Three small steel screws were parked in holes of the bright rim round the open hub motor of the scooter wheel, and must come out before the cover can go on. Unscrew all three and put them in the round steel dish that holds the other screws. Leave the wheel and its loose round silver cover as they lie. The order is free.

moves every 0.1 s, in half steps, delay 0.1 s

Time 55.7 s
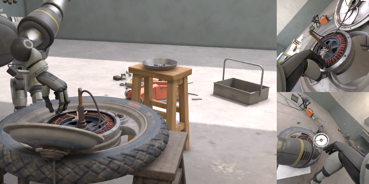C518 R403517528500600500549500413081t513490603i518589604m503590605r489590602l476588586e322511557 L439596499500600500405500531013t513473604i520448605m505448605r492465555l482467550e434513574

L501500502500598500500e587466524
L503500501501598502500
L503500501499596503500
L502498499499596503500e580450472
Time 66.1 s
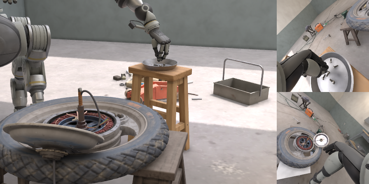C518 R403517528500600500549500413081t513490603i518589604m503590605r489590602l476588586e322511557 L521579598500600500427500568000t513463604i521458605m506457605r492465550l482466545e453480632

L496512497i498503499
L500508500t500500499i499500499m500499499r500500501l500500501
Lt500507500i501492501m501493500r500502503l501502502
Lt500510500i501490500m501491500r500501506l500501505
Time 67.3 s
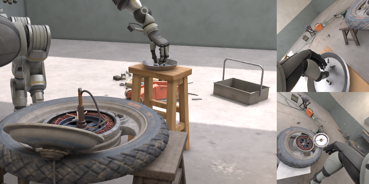C518 R403517528500600500549500413081t513490603i518589604m503590605r489590602l476588586e322511557 L521581597500600500427500568015t512475605i520445606m505450604r492466556l482467550e453482631

Lt500531498i496470497m500512465
Lt500524497i495479496m501504474
Li496490497m501501487
Lm501501495
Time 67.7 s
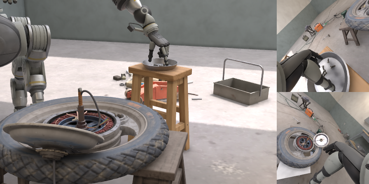C518 R403517528500600500549500413081t513490603i518589604m503590605r489590602l476588586e322511557 L521581597500600500427500568057t512508604i515412604m505464568r492466556l482467550e453482631

Lm500500496
hold
Li501500500m500499501
Li503500500m499496516
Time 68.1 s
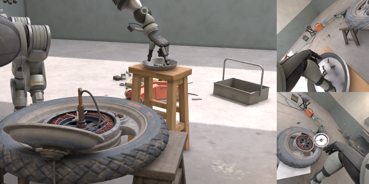C518 R403517528500600500549500413081t513490603i518589604m503590605r489590602l476588586e322511557 L521581597500600500427500568060t512510603i513411604m505464563r492466556l482467550e453482631

Li505500500m499483533
Li505498500m500458537
Li504497499m501457524
Lm501464508
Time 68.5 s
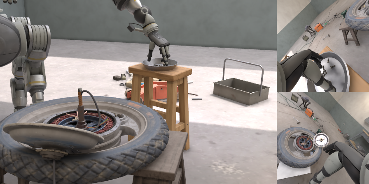C518 R403517528500600500549500413081t513490603i518589604m503590605r489590602l476588586e322511557 L521581597500600500427500568073t512510603i518413605m504437602r492466556l482467550e453482631

Lm501482501
hold
hold
L500484500t500495501i500504501m500500499
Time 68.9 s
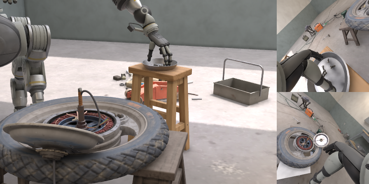C518 R403517528500600500549500413081t513490603i518589604m503590605r489590602l476588586e322511557 L521581597500600500427500568081t512510603i520411604m505411606r492466556l482467550e453482631

L499464498t500491501i500508501m500504499
L490452485500502500500t500489501i500511501m500508500
L476450467500504500500t500489500i500511500m500510500
L456464442500510500500t500489500i500510500m500511500
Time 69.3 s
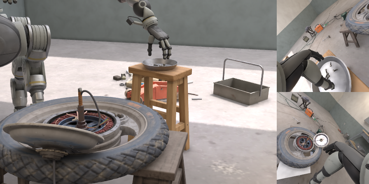C518 R403517528500600500549500413081t513490603i518589604m503590605r489590602l476588586e322511557 L519573595500600500428500569069t512500605i520421605m505416605r492466556l482467550e456474635

L441484422498516501500t500489500i500510500m500511500
L435496414498518501500t500489500i500511500m500511500
L435502414500520500500t500489500i500511500m500511500
L437506418501520502500t500489500i500511500m500511500
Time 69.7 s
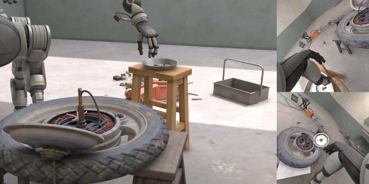C518 R403517528500600500549500413081t513490603i518589604m503590605r489590602l476588586e322511557 L506570578500600499436501577042t512487605i520434605m505430605r492466556l482467550e471459631

L437512418501518502500t500490500i500511500m500511500
L436516416500518500500t500492500i500505500m500511500
L435518414500518500500t500497500i500505500m500505500
L433518415500518500500t500497500m500505500
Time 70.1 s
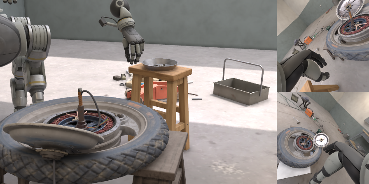C518 R403517528500600500549500413081t513490603i518589604m503590605r489590602l476588586e322511557 L492573559500600500448500585018t512476605i520445605m505444605r492466556l482467550e477462622

L436518416500520500500t501497499m500501499r500500499
L436520416500520500500t501492498i499504499m500504499r500500498l500500498e501544454
L438518415500518500500t500501500i500501500m500499500r499500500l501500500
L438518415500518500500t500498499i500502499m500501500r499500500
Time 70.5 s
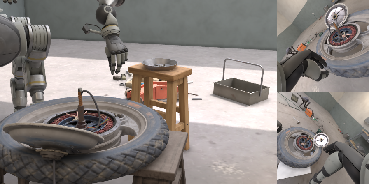C518 R403517528500600500549500413081t513490603i518589604m503590605r489590602l476588586e322510557 L478577540501600500460500592010t513470604i519449605m505447604r492466555l482467549e477472614

L436520416501518502500t500503501i501498500m500500501r500500501l500500501
L436518416501518502500t500502501
L439518417500518500500
L443522426498514501500e485542440
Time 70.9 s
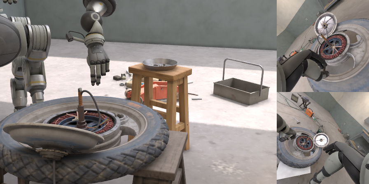C518 R403517528500600500549500413081t513490603i518589604m503590605r489590602l476588586e322510557 L464581522500600500474500596013t513473604i520448605m505447605r492466555l482467550e475483602

L451526437500508500500
L466532457
L480534474
L492528489
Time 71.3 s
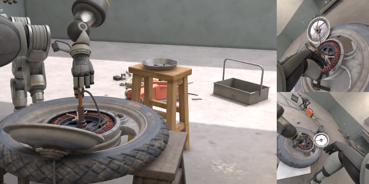C518 R403517528500600500549500413081t513490603i518589604m503590605r489590602l476588586e322511557 L454588510500600501479499598014t513474605i520447605m505447605r492466556l482467550e470492590

L498518496
hold
L500502500
hold
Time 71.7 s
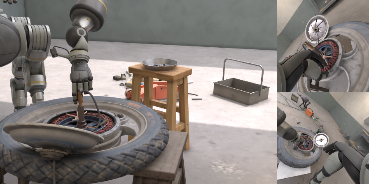C518 R403517528500600500549500413081t513490603i518589604m503590605r489590602l476588586e322511557 L454591509500600500479500598014t513474605i520447605m505447605r492466556l482467550e467495588

hold
L491516500498494501500
L482528496498490501500
L477526494500488500500
L481516494500488500500
